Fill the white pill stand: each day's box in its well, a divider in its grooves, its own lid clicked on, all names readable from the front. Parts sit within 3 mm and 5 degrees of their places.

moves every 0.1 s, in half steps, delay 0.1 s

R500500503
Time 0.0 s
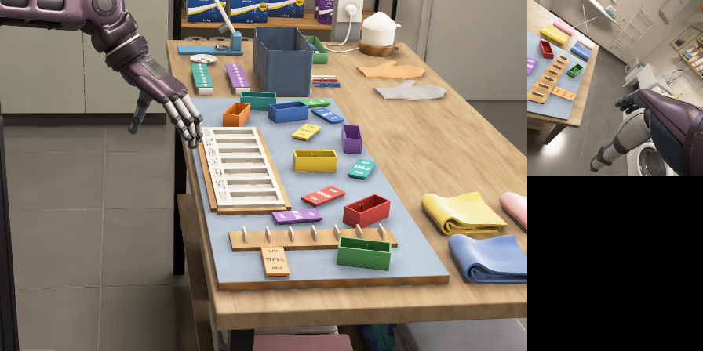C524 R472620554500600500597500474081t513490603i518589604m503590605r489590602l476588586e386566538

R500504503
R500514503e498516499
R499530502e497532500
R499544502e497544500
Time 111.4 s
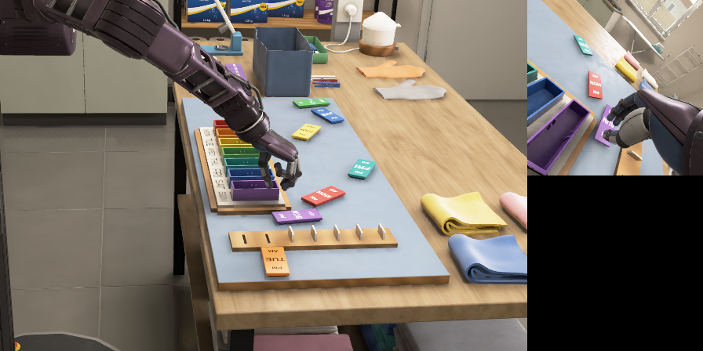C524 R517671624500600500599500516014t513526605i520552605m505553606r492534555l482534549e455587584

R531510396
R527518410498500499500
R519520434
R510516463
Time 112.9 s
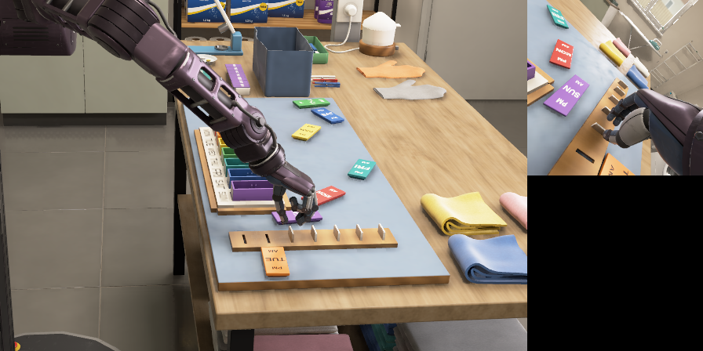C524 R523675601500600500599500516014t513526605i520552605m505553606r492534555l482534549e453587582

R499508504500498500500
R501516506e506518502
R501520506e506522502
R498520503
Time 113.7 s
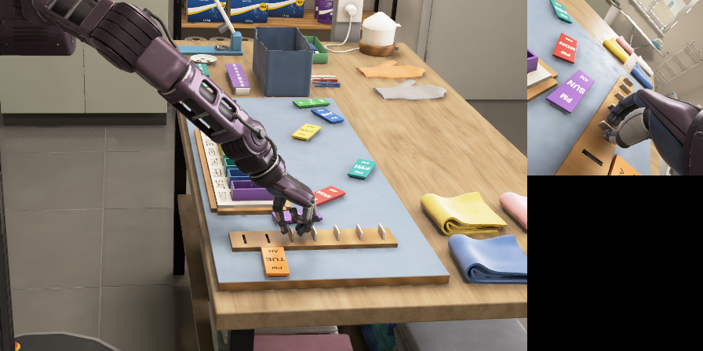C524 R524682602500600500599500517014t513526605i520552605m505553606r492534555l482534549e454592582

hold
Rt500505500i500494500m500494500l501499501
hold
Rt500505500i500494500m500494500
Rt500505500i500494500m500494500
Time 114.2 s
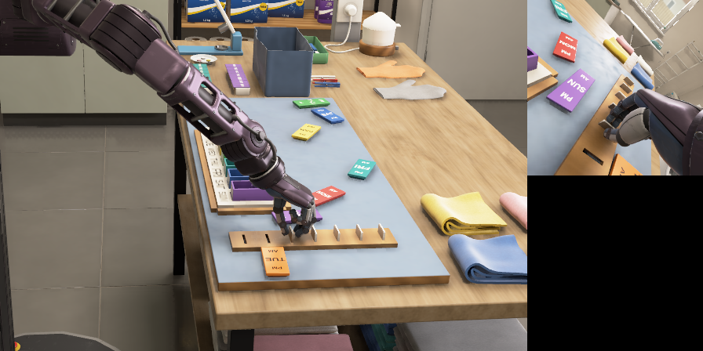C524 R524682602500600500599500517007t513529605i520548606m505549606r492534555l482533550e453593582

Rt500505500i500495500m500495500
Rt500503499i499498499m500498499
Rt501507497i498497498m499498498r500500498l500500498
Ri499498498
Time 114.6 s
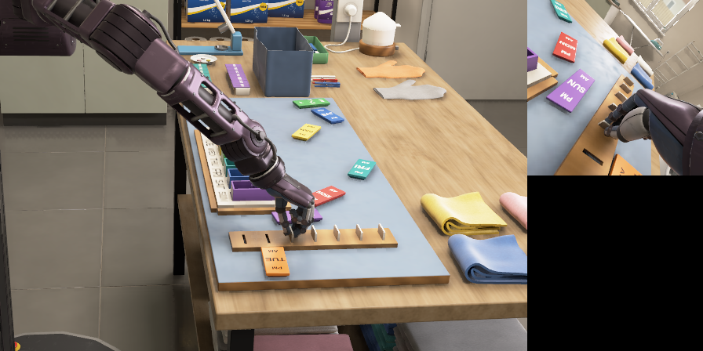C524 R524681602500600500599500517001t513531605i520544606m506545606r492534555l482533550e453593582

Rr500500497l500500498
Ri500499499m500498499l500500498
hold
Ri500499499r500500498l500501498
R499492502
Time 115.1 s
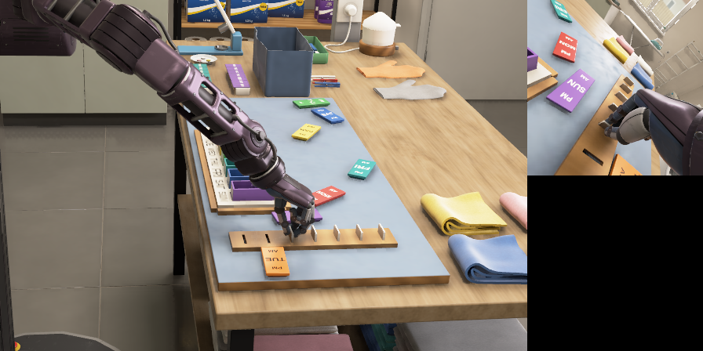C524 R524682602500600500599500517000t513531605i520543606m505545605r492534552l482533547e453593582

R499480502e489496492
R496464505e478492483
R494450508t500507498i500499499r500501499e470492477
R490446527e470496480
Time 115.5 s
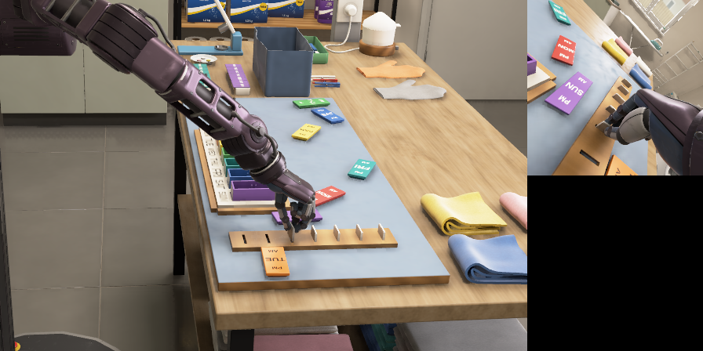C524 R524678602500600500599500517000t513531605i520543606m505545605r492534551l482534546e451592581

R482452557502500501500
R475466584
R471482603500500500500e505512506
R467496610
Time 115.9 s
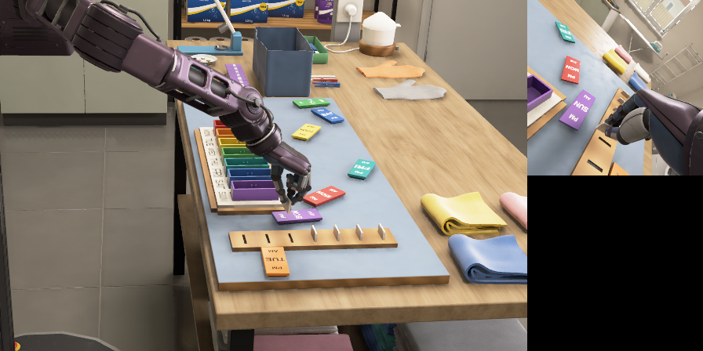C524 R521669611500600500599500517000t512531605i520543606m505545606r492535550l482534546e447591578

R465500614
R466500612
R466500612
R466500612e551510548
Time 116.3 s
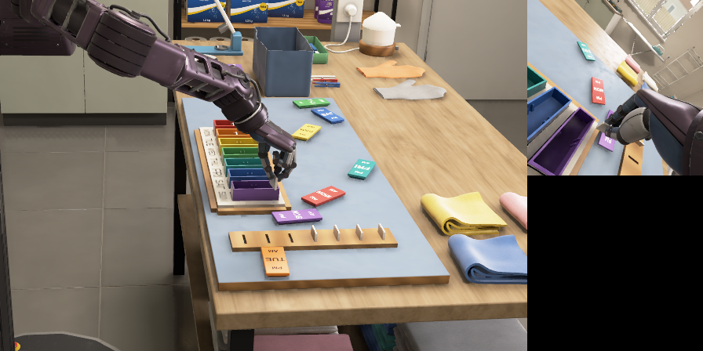C524 R514668634500600500599500517000t512531605i520543606m505545606r492535550l482534546e453595582

R465500614
R465500614
R465500614e555516574
R465500611e555510584
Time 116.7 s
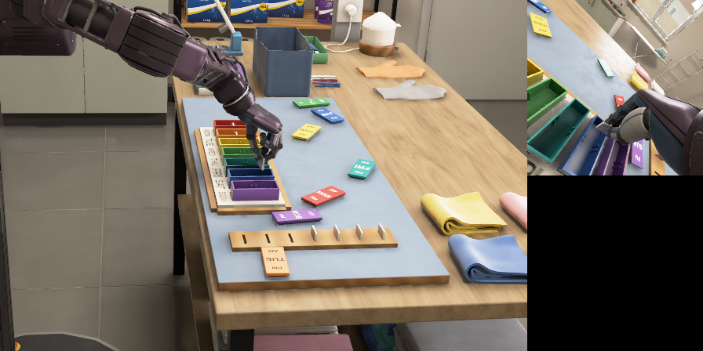C524 R508668657500600500599500517000t512531605i520543606m505545606r492535550l482534546e464598593

R466500609t502507498i500501499l500500499e552508591
R466500609e545512596
R466498612e545494611
R471498596e537476605
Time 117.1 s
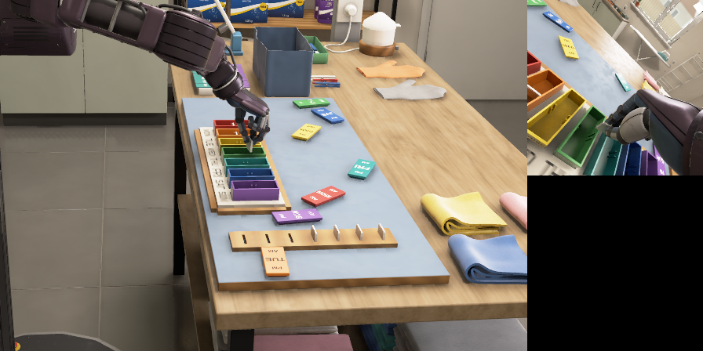C524 R501668679500600500599500517000t512531605i520543606m505545605r492535550l482534545e475600611

R477500570e525470584
R484504541e512482557
R492506517e506486529
R498506503500500500500e502492514
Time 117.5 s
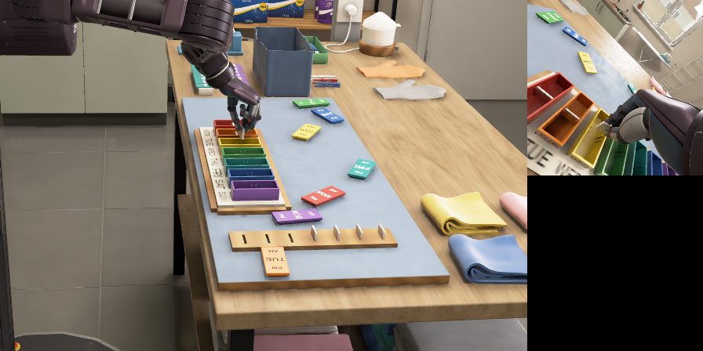C524 R497669694500600500599500517000t512531605i520543606m505545605r492535550l482534545e481596629

hold
hold
hold
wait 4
R499502502500514500500
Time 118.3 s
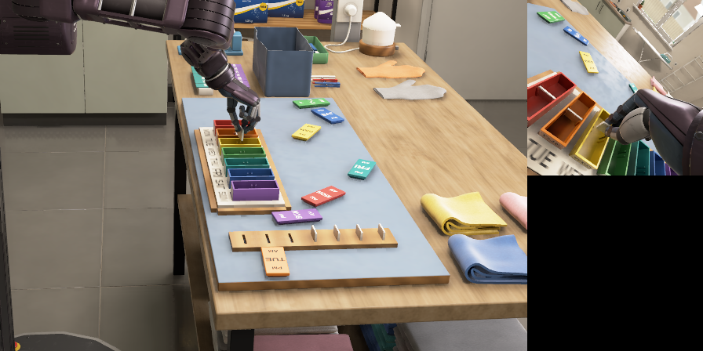C524 R497670695500600500599500517001t512531605i520543606m505545605r492535550l482534545e481594630

R498506503500524500500e503502522
R495514504500518500500e504498525
R496520502498508499500e503498520
R499524502e500510513
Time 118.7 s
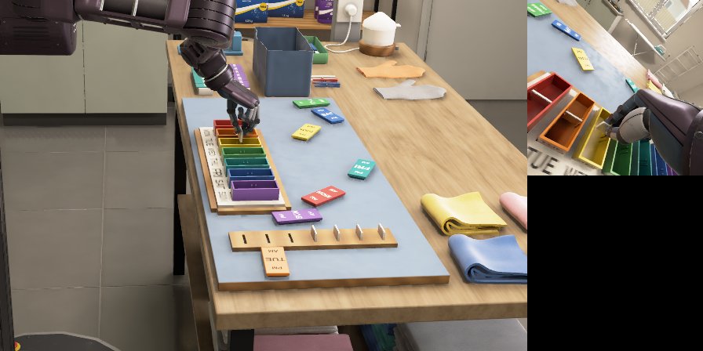C524 R497671695500600500600500506001t512531605i520543606m505545605r492535550l482534545e481595634

R499526502e500512510
R497526500e499516504
R499524502
R499518502
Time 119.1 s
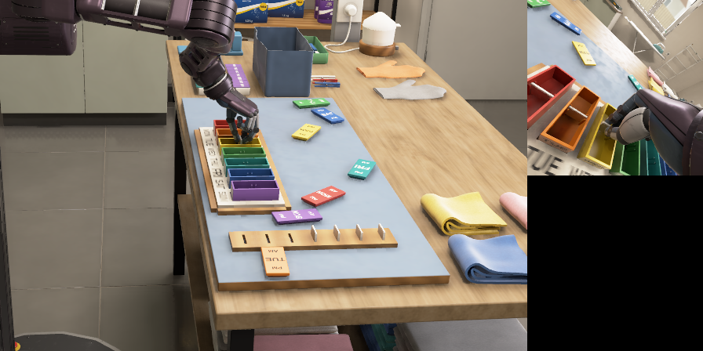C524 R497677695500600500600500505001t512531605i520543606m505545606r492535550l482534545e481597636

R499512502
hold
hold
hold
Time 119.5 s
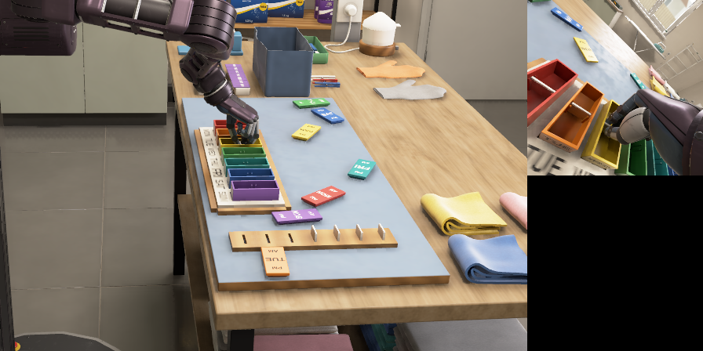C524 R497679695500600500600500505001t512531605i520543606m505545605r492535550l482534545e481600636

Rt501504499m500499499
Rt500499500m500499500
R497500500t500498500i500502501m500502500
Rt500496500i501506501m500504500
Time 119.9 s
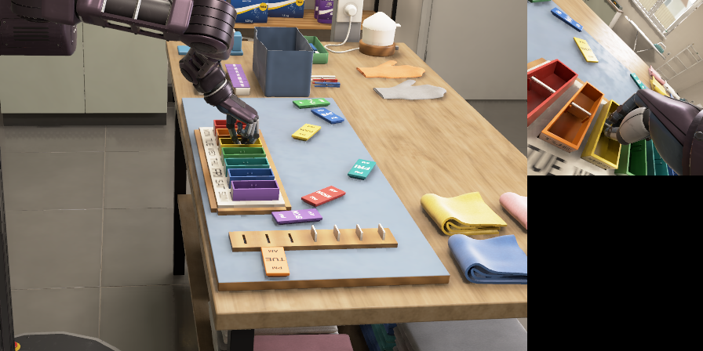C524 R497679695500600500600500505003t512529605i520543606m505546606r492535550l482534545e481600636

Rt500496500i500512501m500506500r500500501l500500501
Rt500498500i500510500r500500502
Rt500501500i499503499m500502500r500500503l500500501
Ri500499499l500500501
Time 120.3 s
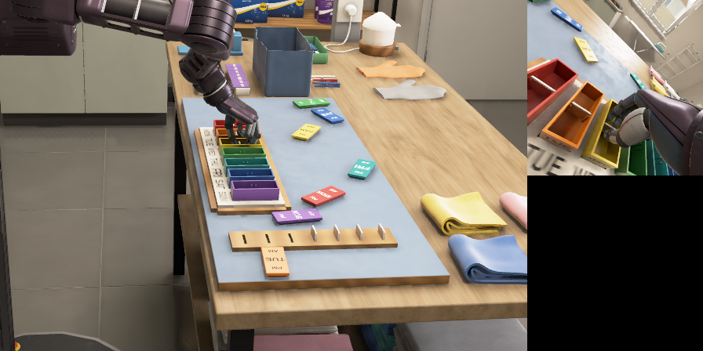C524 R497679695500600500600500505014t512526605i520553606m505551606r492535551l482534546e481600636

R499492502i500498499l500500501
R499480502r500500502l500500501
R499466502i500499500l500500501
R496456502l500500501
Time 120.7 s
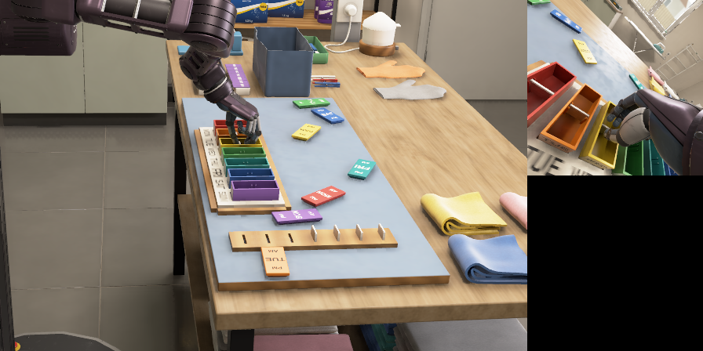C524 R497676695500600500600500505011t512528605i520551605m505551605r492535554l481534547e481597635

R500462493t501498500i500501500m500501500r500499501l500500501e501466488
R508478479500498500500r500499501l501499503
R519492454i500502500m500502500
R528498426500498500500m500501500
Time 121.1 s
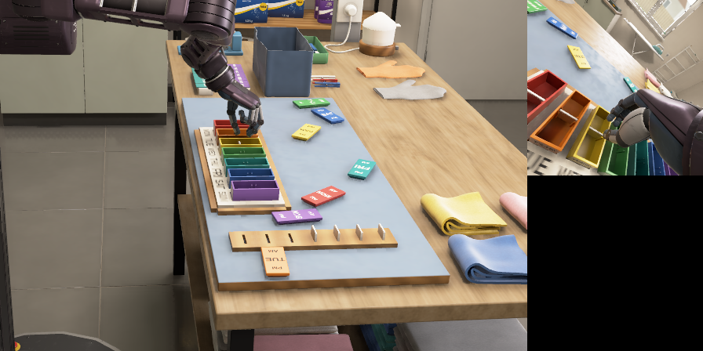C524 R499671690500600500600500506013t513526605i520552605m505552605r492534555l482533550e481592630

R535498406500496500500e480484410
R540498400500496500500e468494399
R541500398500496500500e463500400
R541500398500496500500
